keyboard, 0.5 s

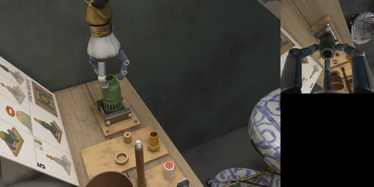R -114 422 598, 0 100 1, 80 0 -60, 52, tips 0 -34 147, 30 17 147, -29 17 146. Base. Camera 580, -3 63 78, 100 5 0

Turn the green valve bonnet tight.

> w1 x13 thumb 0 7 0 index -7 -4 0 middle 5 -3 0
